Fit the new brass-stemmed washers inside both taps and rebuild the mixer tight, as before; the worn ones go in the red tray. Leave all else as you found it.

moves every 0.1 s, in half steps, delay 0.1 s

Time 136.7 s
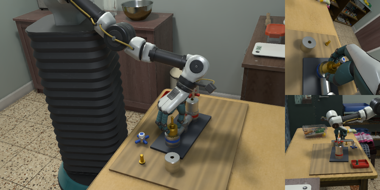C530 R516649448500600500410500457031t516524625i524569625m506570625r490543556l478542551e473584504

R497496503499416498500t499496500i500505500m500505500
R497496503500406500500t499496500m500504500
R498496501500400500500i500502500r500499502l500499501
R498496499500396500500r500498504l500499503
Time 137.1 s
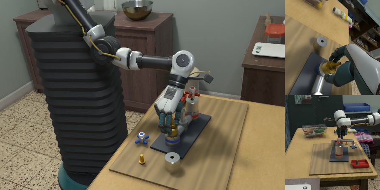C530 R515649449500600500446500416040t516520625i524574625m507574626r490543556l478542551e457598507

R498498501500396500500r500497505l500499504
R499498502500396500500r500499506l501498506
R499496502501396498500r500499504
R499496502501396498500t499500500r500500504l500500502
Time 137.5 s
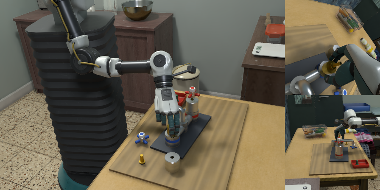C530 R515649448499600500518500402042t516518625i524575625m507575625r490540561l478540555e436606504

R499496502501398498500l500500502
R499498502501398498500r500500502
R499498502501404498500
R500496500502408499500
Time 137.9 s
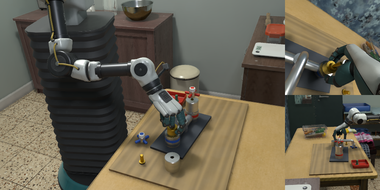C530 R515649449500600499580500440042t515518625i524575625m507575625r490540565l478540559e420602491

R502496501502412501500
R502496501502416501500
R502496501502418499500
R500494500502418499500
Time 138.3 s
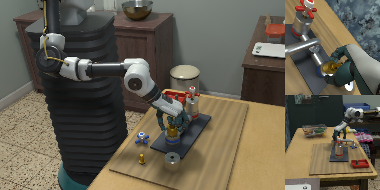C530 R515649449499600499600501500042t515518625i524575625m507575625r490540566l478540559e418593479

R500496500502418501500
R500496500500414500500
R501496502500410500500
R501494502500414500500
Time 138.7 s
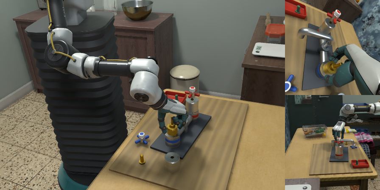C530 R515649448500600499583500556042t515518625i524575625m507575625r490540566l478540559e430588475

R501494504502426501500
R499496504502440501500
R498494506499464502500
R496494505
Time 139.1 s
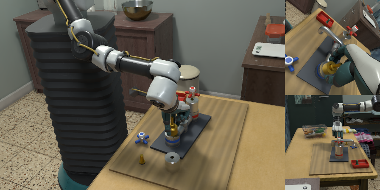C530 R516649448501600501542499591042t515518625i524575625m507575625r490540566l478540559e453581478

hold
R496496501500500500500
hold
hold
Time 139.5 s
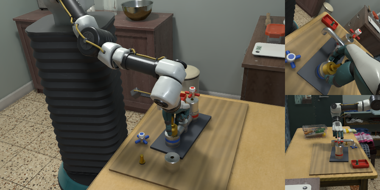C530 R515649448500600500536500593042t515518625i524575625m507575625r490540566l478540559e457579478

hold
Rt500506500i500495500m500495500
hold
Rt500506500i500495500m500495500
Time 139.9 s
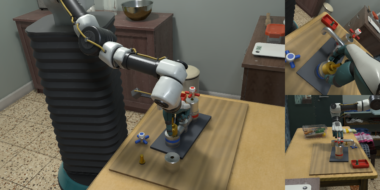C530 R516649448500600500536500593039t515519625i524573625m507574625r490540566l478540559e457578479

Rt500500499i500495500m500495500
R496494505i500499500m500494500
Rt501507499i499498500m500498499
Rt501515498i499497499m499497498r500500497l501500498
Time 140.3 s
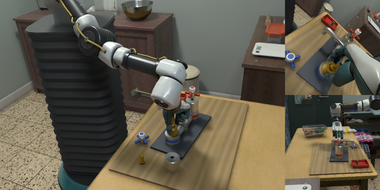C530 R516649448500600500536500593033t515520624i524569626m507568626r490540566l478540559e457579479

Rt502519496i499494498m499495497
R497496503498512499500t502517496i499493498r500500497l501500497
R499496504498536499500i499492498m500493497r500500497
R497494503500556500500m500493498r500500497l500500498
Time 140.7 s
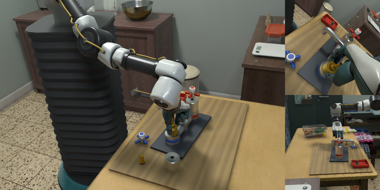C530 R516649448500600500539500592030t515524624i524569625m506569625r490540563l479540557e455580478

R497496503501574498500r500500497l500500498
R498496501501586498500
R497496503501590498500t501515497m500492498r500501497l500501498
R499496504500584500500
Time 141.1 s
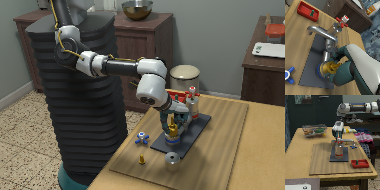C530 R515649448499600500578500562030t515524624i524569625m506570625r490540560l479540554e433588475

R499494504500582500500
R499496502498582499500r499501498l500501498
R499496502498580499500
R499496502498582499500
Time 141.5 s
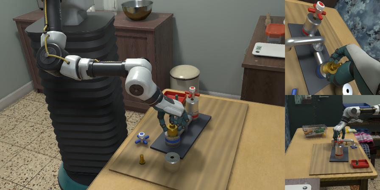C530 R515649448499600501600501507030t513524624i524569625m506570626r490541557l478541552e419592477

R499496502498586499500t504515497m500491497r500502499
R499496502498592499500
R499496502498600501500
R499496502498606501500
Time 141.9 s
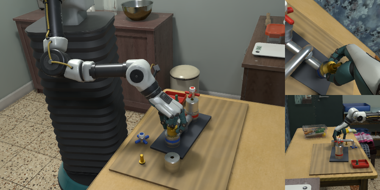C530 R515649449500600501586500448030t514525625i524569625m507570626r490543556l478542551e418601488

R499496502499606502500
R499496502499606502500
R499496502499606504500
R499496502499604504500
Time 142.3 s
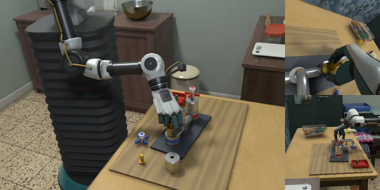C530 R515649448501600501527501404030t515524625i524569625m507570626r490543556l478542551e433606502

R499496502499604504500
R499496504499604502500
R499496504499606502500
R497496503499600502500
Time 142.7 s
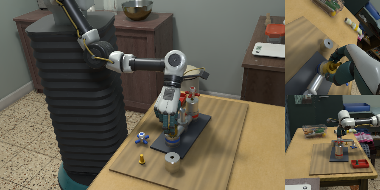C530 R516649448501600500453501412030t515524625i524569625m507570625r490543556l478542551e455600507

R497494503499586502500
R497494503500568500500
R497494503500538500500t500515496
hold
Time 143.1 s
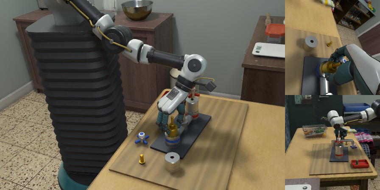C530 R516649448500600500410500456030t516524625i524569625m507569625r490543556l478542551e473585504

hold
R497494503500494500500t500514497i499493499m499493498
R497494503500484500500t500506499i500497499m500497499
R497496503498460499500t500499500i500501500m500501500
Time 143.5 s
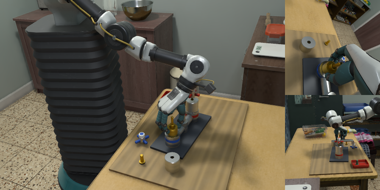C530 R516649448500600500408500460030t516524625i524569625m507569625r490543556l478542551e474583504

R497496503498436499500t500498500i500503500m500503500
R497496503500416500500t500496500i500504500m500504500
R498496501500406500500t499494500i500505500m500505500r500499502l500499502
R498498501500398500500t499496500m500503500r500498506l501497503
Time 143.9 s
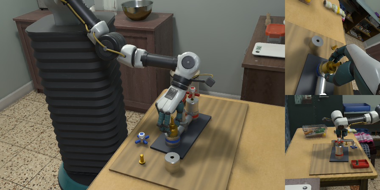C530 R516649449500600500432500427036t516521625i524573626m506572626r490543556l478542551e462595506

R500496500500396500500t500499500i500501500r500499504l501498505
R499496502500396500500r500497504
R499496502499396498500r500498504l500500502
R498496501501396498500l500500502
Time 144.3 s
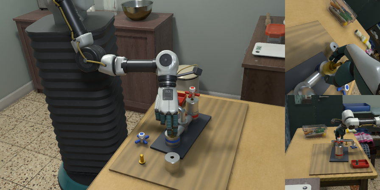C530 R516649448499600500499500400042t515518625i524576625m506575626r490541561l479539556e442605506

R498496501500398500500
R499498502500398500500r500500502l500500502
R499498502501398498500r500501502
R499496502502404499500l501500502
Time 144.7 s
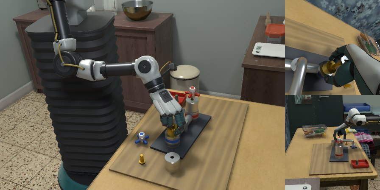C530 R515649449499600499568500426042t515518625i524575625m506575626r490539564l478539558e423604495

R500496500502408499500
R502496501502412499500
R500496500502416501500
R500496500502418501500
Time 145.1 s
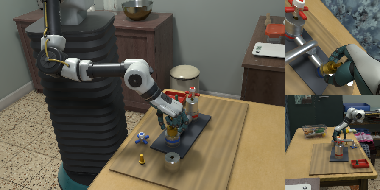C530 R515649449500600500599500485042t515518625i524575625m506575626r490540566l479539560e417595481

R500496500502418501500
R502496501502420499500
R502496501502416501500
R500496500500410500500
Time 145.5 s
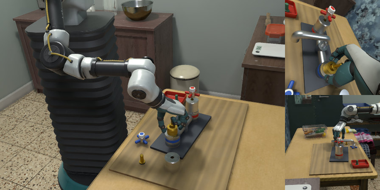C530 R515649448500600500591500542042t515518625i524575625m506575626r490540566l479539560e426589475

R501494502500414500500
R501494504500426500500
R498496506500440500500
R496496505500464500500
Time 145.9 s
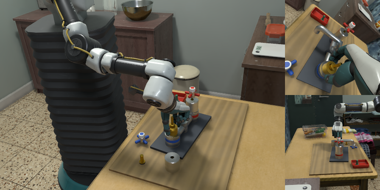C530 R516649448500600500551500586042t515518625i524575625m506575626r490540566l479539560e448583477

R496494505499486502500
hold
R495496503500500500500
hold
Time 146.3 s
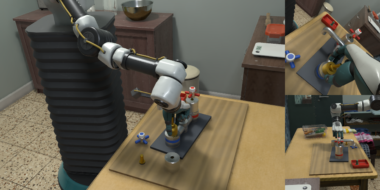C530 R516649448500600500536500593042t515518625i524575625m506575626r490540566l479539560e456579479

hold
Rt500506500i500495500m500494500
hold
Rt499506500i500495500m500494500
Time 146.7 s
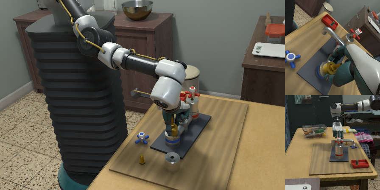C530 R516649448500600500536500593037t516521625i524573625m506572626r490540566l479539560e456579478

R497494503t499501500i500495500m500494500
Rt500500499i500495500m500499499
Rt500510498i499497499m500496498
Rt502527492i498490497m499489495r500500498l500500498
Rt504539485i498483494m499482493r500500497l500500497
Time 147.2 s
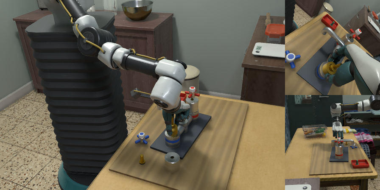C530 R516649448500600500536500593031t515522625i524568625m506568625r490540566l479539560e456579478

R499494502500512500500r500500497
R499494504500536500500t504536486r500500497l501500497
R497494503498556499500t503533488i497484495m500484494r500500497
R497494503498574499500t502530490i497486496m500485495r500500497l501501498
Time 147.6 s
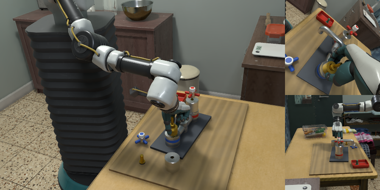C530 R516649448500600500551500586028t515525624i525568625m506568625r490540562l479539556e451582477

R497496503500586500500t504535487i497483495m499483493r500500497l500500498
R497496503500590500500t505539484i497481494m499481492l500500498
R497496503500588500500t505541482i496480493m499479491r500501497l500500498
R499494504501584498500l500501498
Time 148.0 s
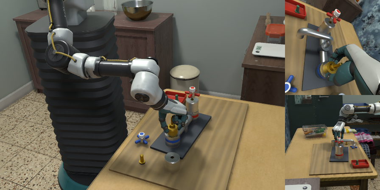C530 R515649448499600500591501542028t514525624i525568625m506568625r490540559l479539553e428589475

R499494502499584498500
R499494502498584499500t509541482r499501499l500501499
R499494502498584499500
R498496499498590501500
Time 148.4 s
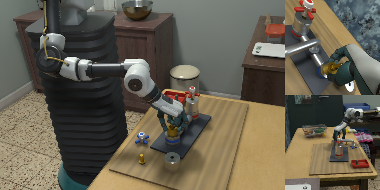C530 R516649449500600501599500484028t508525624i523567625m506570626r490541557l479541551e417594480

R497496495498588501500t515540482m499476489r500502499l500501499
R496494493498572501500
R496496499500470500500t522539483i497486495m496473488
Rt526539483
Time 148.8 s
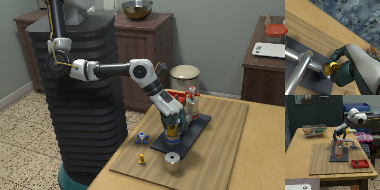C530 R517649450501600501580500440024t500527622i524562624m510571626r490543556l478542551e420602491

Rt526541482
hold
R499498502t519540481i497482493m502476489
R499498502499506502500
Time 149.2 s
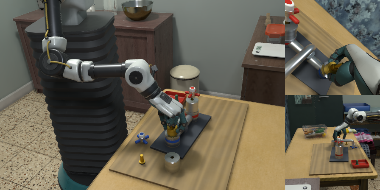C530 R516649450501600501592499462026t509526624i524566625m503570626r490543556l478542550e417599486

R499498502500514500500
R499498502500514500500
Rt520540481m499475488
hold
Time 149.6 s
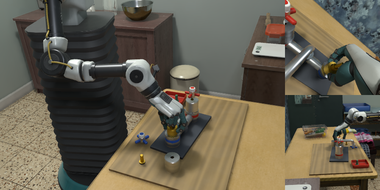C530 R516649449501600501590499457027t509526624i525565625m506571626r490543556l478542550e417600487

R499496502500504500500
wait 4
R501498502
hold
hold
R501496502499504502500t512522494i497490497m500486495
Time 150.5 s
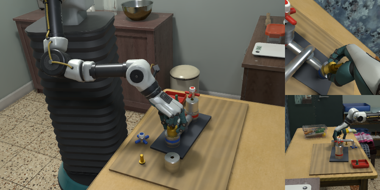C530 R516649449501600501590499457027t510526624i525565625m505570626r490543556l478542550e418600487

R501496502497504503500t500499500i500499500m500499500
R501494502t500498500i500502500m500502500
Rt501497500i500504500m500504500
R499494502t503490500i500511500m500510500r500499502l500499501
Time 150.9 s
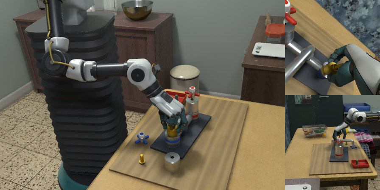C530 R516649450499600499590500456031t508523624i525566625m505572626r490543556l478542550e419600488

R499492502t505483500i499519500m500515499r500500504l501498505
R499484502t504487500i499513500m501508499r500499504l500499504
R499474502500502500500t503495500i499506500r500498506l501498504
R499470502500508500500r500498505l500499504
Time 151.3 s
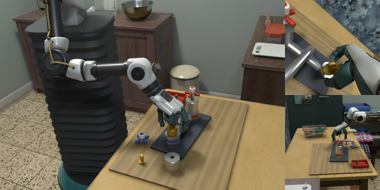C530 R516648450500600499589500455060t513509624i525583625m506585625r490542560l478540554e418600487

R501470498500514500500t501502500m500499500r500500503l501499504
R500472492500524500500r500500502
R499474483500532500500r500500502
R498482472500536500500l500500501
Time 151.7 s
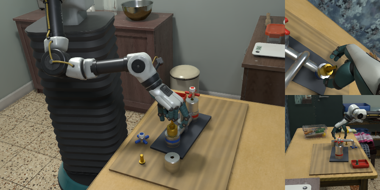C530 R516642449500600500584500446059t515510624i524583625m506584625r490541564l479539559e419599487

R496490463499536502500
R497496462499536502500
R495500461500538500500
R495500459500538500500
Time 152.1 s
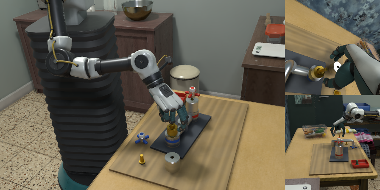C530 R515640441499600500567501426058t515510624i524583625m506584625r490541566l479539559e423599487

R495500459499538502500
R497500462498536499500
R496500463498536499500
R496500463500538500500
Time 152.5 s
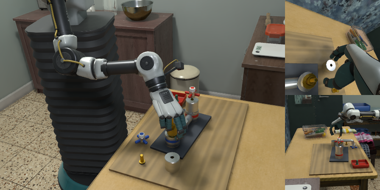C530 R514641433499600501545501411058t515510624i524583625m506584625r490541566l479539559e430599487

R497500468500538500500
R496500472498536501500
R497500476498536501500
R497500480500536500500
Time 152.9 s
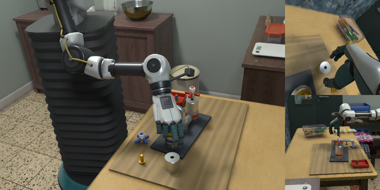C530 R514642425499600501519501402058t515510624i524583625m506584625r490541566l479539559e438597488

R498502485500536500500
R496506491500528500500
R497506495500518500500
R498502499
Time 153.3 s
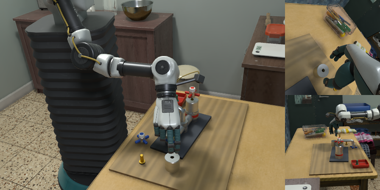C530 R514643421499600501495501400058t515510624i524583625m506584625r490541566l479539559e446595489

hold
hold
hold
R498508501
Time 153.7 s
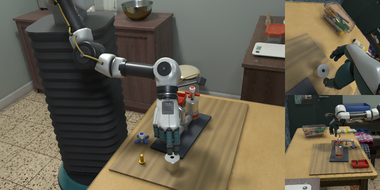C530 R514644421499600501491501400058t515510624i524583625m506584625r490541566l479539559e447595490

R498524501
R496540501
R496550501
R498548501
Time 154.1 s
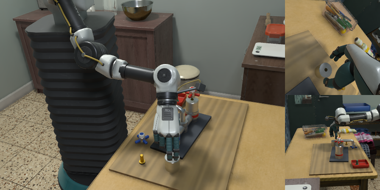C530 R513651421499600501492501400058t515510624i524583625m506584625r490541566l479539559e448595491

R499540502
R499528504
R497520503
R498508501
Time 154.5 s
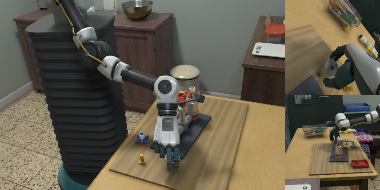C530 R513659421499600501492501400058t515510624i524583625m506584625r490541566l479539559e451595493

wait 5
R498494501
hold
hold
hold
Rt500506500i499494500m500495500
hold
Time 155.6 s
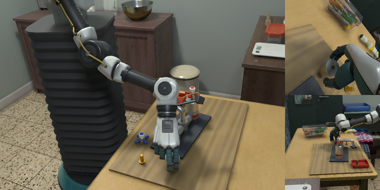C530 R513660421499600501491501400058t515510624i524583625m506584625r490541566l479539559e451595493

Ri500495500m500495500
Rt500504500i500495500m500495500
Rt500504500m500495500
Rt500499500i500496500m500495500
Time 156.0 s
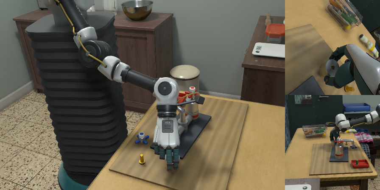C530 R513660421499600501491501400045t515516624i524575625m506576625r490541566l479539559e451595493

Rt501500500i500501500m500500501
Rt501506500i500498500m500498500r500500499l500501499
Rt501513499i500496500m500497499r500500497l501500498
Rt501515498i499493499m500494498l501500497
